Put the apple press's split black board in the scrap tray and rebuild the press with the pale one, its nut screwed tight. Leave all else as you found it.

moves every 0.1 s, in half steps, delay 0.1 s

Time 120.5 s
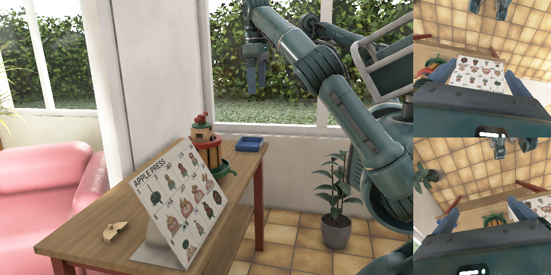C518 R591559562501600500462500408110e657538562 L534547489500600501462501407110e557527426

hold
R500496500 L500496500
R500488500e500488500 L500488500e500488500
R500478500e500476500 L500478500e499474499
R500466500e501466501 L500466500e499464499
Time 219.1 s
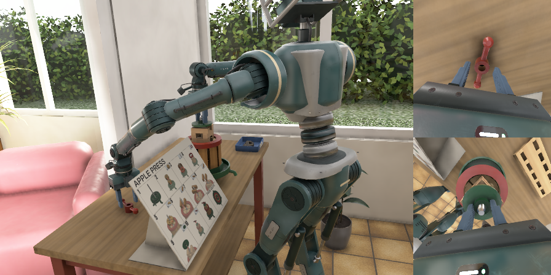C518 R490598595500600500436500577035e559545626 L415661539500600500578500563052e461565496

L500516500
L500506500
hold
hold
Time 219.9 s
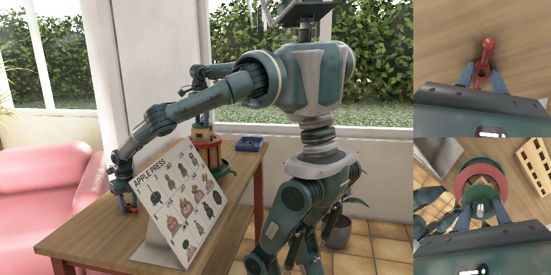C518 R490599596500600501436500577050e559545626 L415665539500600500578500563034e461567497

hold
hold
R500498500 L500496500
R500482500 L500482500
R504466504499500501540 L500462500
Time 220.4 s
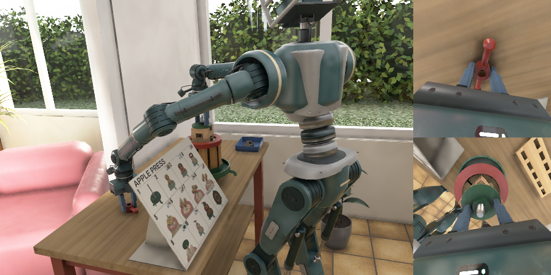C518 R490597595500600500436500577050e559545626 L415663539500600500578500563034e461566496

R524460518499500501540 L506436506e491458478
R546464536500500500540 L514416511e492450468
R566474555500500500540 L530406521
R580486567500500500540 L542406529
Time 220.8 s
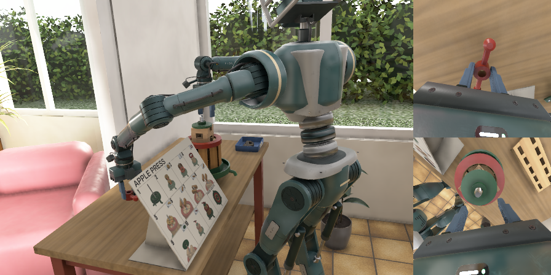C518 R499590603499600500436499577077e567541636 L419647542499600500578500563034e460556489

R585490571499500499533 L546404536
R587492571 L547404537
R587492571 L547406537
R587492571501500499500 L549406536
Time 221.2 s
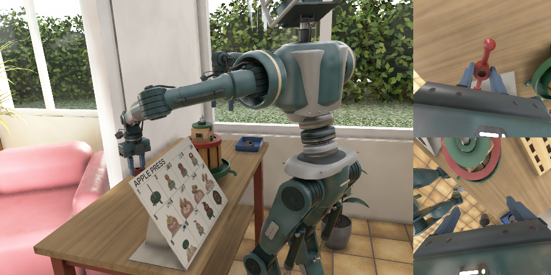C518 R518588618499600500436500577110e587541650 L429626549500600500578500563034e460550484

R585492571 L549404536
R585492571 L547404537
R586492569 L547404537
R586492569 L549406539e492474520
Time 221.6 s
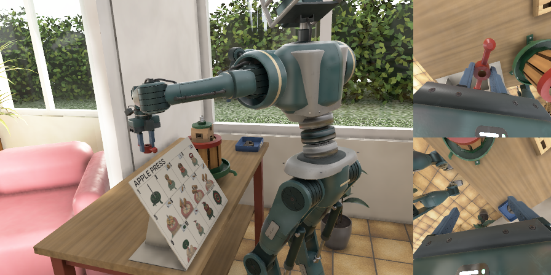C518 R537586634500600500436500577110e608542657 L439605557500600500578500563034e460545485

R583492569 L553410540e493474527
R579492565 L557414544e492472534
R560494550 L567428551e489480548
R539494532 L575444558e490484557
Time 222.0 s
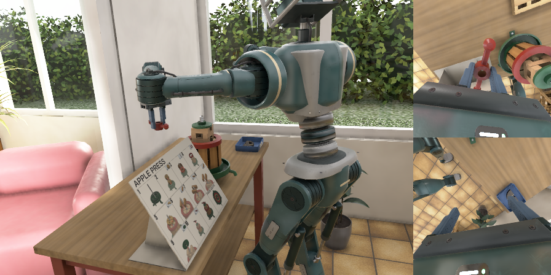C518 R553584648500600500436500577110e627541658 L452587567500600500578500563034e458540492

R519498515 L579468562e491486567
L585484565500500500500e494488572
L587494568e497490575
L587500568e501492579
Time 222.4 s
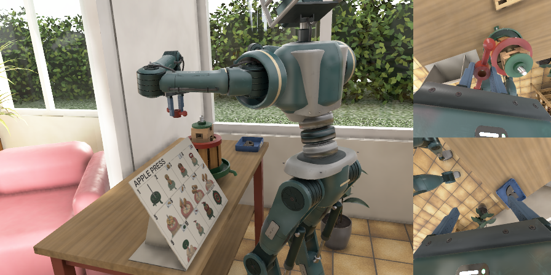C518 R555584650500600500436500577110e630541658 L471582581500600500578500563034e456537508

L587504565e507494585
L582504562e513494585
L562502548
L540500530
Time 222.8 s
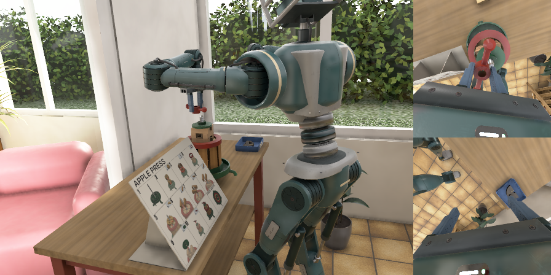C518 R555584650500600500436500577110e629542658 L488583594500600499578500563034e459536525

L519498512
hold
hold
hold
L499512501
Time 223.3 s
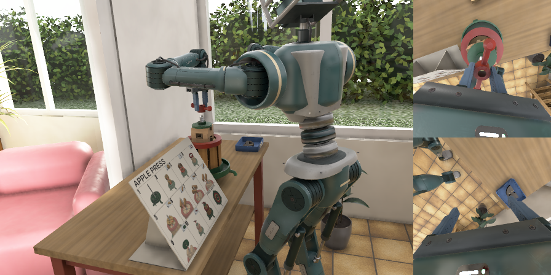C518 R555584650500600500436500577110e629542658 L490583596500600500578500563034e459536527

L499526501
L500532500
L500528500
L500518500
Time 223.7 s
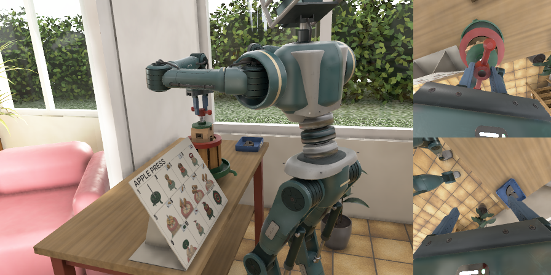C518 R555584650500600500436500577110e629542658 L490589596500600500578500563034e459539527

hold
L503506503
hold
hold
L503506503500538500500
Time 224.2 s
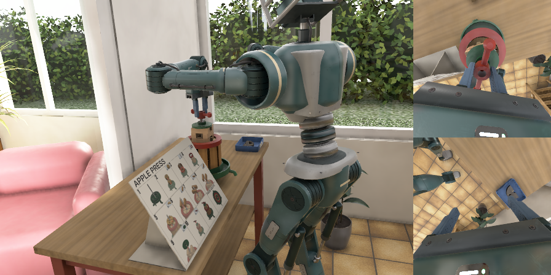C518 R555584649500600500436500577110e629542658 L490590596500600500578500563034e459539527

L503506503500578500500
L503506503500592500500
L503506503500592500500
L503506503499592501500
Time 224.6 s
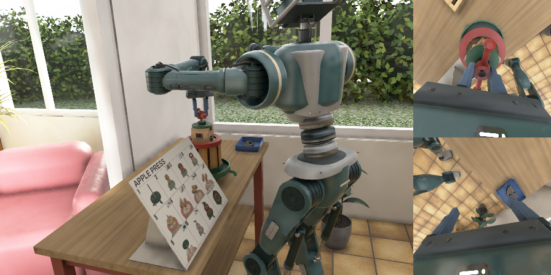C518 R555584649500600500436500577110e629542658 L490590596500600500600500505034e459540527

L503506503499592501500
L503506503500594500500e500498500
L503506503500594500500
L503504503500592500500
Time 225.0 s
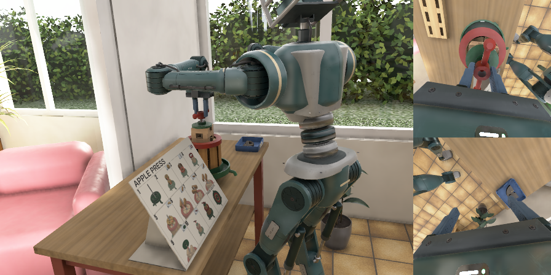C518 R555584649500600500436500577110e629541658 L490590596500600500580500439034e459540527

L503504503499586499500
L503502503500554500500
L501502504500520500514
L501502504500504500512
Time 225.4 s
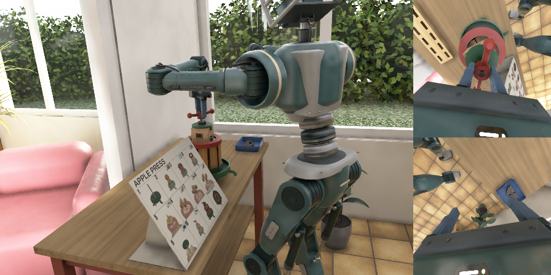C518 R555584649500600500436500577110e629541658 L490590596500600500549500413034e459540527

hold
hold
L500498497
L500486497
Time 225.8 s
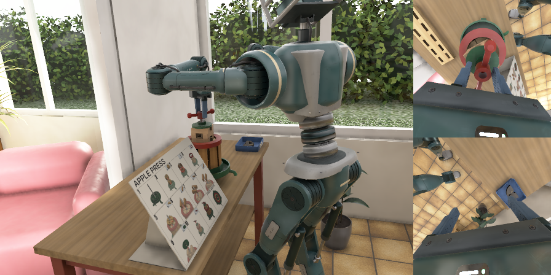C518 R555584650500600500436500577110e629541658 L490591596500600500549500413046e459540528

L500472500500500500460
L499460496500500500460
L500454486500500500463
L497458463
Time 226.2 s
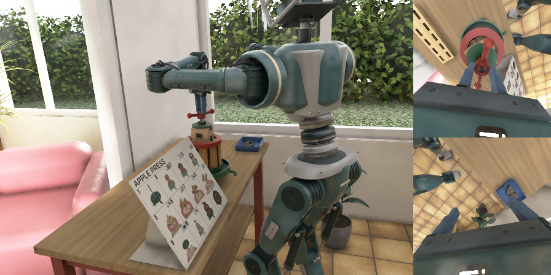C518 R555584650500600500436501577110e629542658 L490584595500600500549500413022e459537527

L496478441
L495514451
L495534470
L497536486
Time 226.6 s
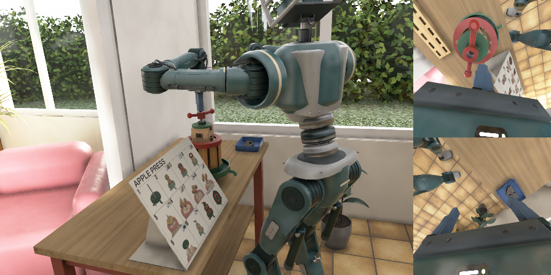C518 R555584650500600500436500577110e629541658 L489584585500600501549501413000e457538517

L496532496
L480522506
L465514516500502500500
L457506536500504500500e503498520
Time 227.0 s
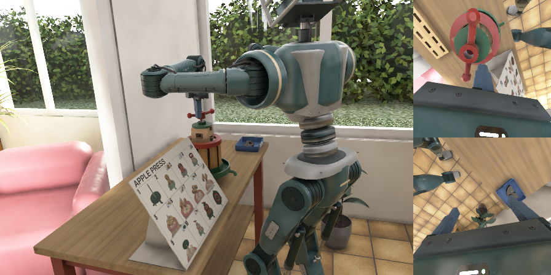C518 R555584650500600500436500577110e629541658 L485589586500600500548500412000e457541516

L459502557e506492539
L477500575500502500500
L506502578500504500500
L539502566
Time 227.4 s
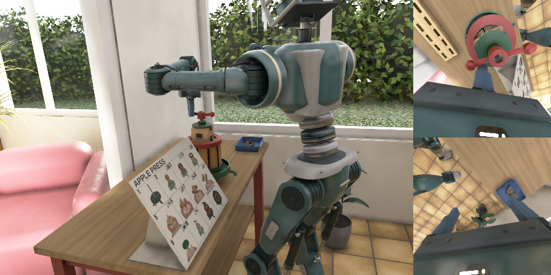C518 R555584650500600500436500577110e629541658 L481590601501600500546499411000e459540529

L563500547501502501500
L575500520501504501500
L576502487
L563500455500502500500
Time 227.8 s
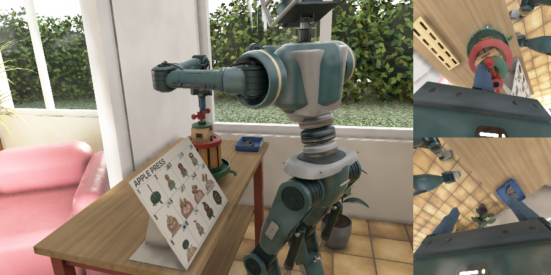C518 R555584650500600500436500577110e629541658 L496590605499600500544500410000e463540538

L544500434501504499500
L514502425
L480502423499502499500
L451502439499504499500
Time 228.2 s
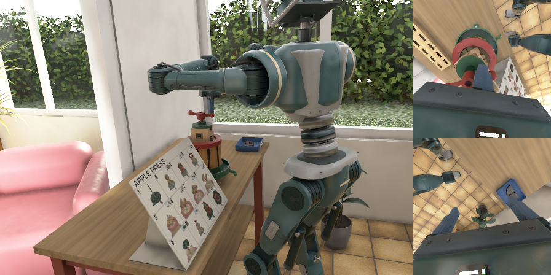C518 R555584650500600500436500577110e629541658 L499590590500600500542500409000e459541526

L430502463
L424500496499502501500
L427500527499504501500
L444502555e505494530
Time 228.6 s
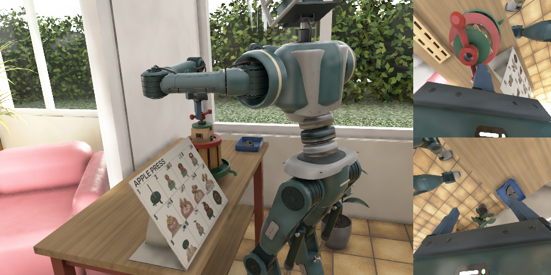C518 R555584649500600500436500577110e629541658 L483590588500600500539500408000e457541518

L469502573500502500500
L503500578500504500500
L534500572
L560500550501504501500
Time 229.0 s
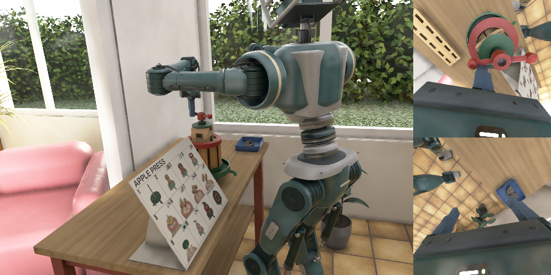C518 R555584650500600500436500577110e629542658 L483591603500600499537499407000e460541532

L570500529
L550500512
hold
hold
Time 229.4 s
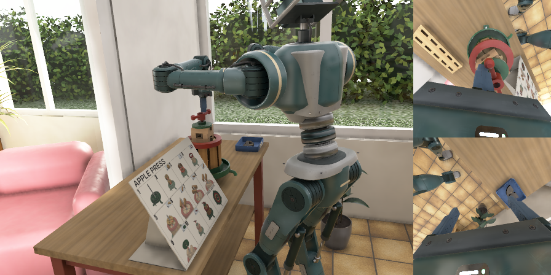C518 R555584650500600500436500577110e629542658 L493591607500600500536500407000e463540538

hold
L528502480500502500500
L553502457500504500500
L544502434
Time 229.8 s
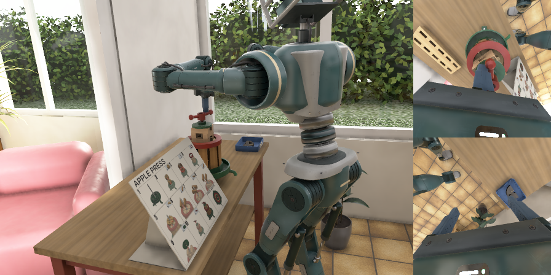C518 R555584650500600500436500577110e629542658 L498591602499600500534500406000e462541537

L521502423499504499500
L487502424499504499500
L455502437
L431502462500502500500
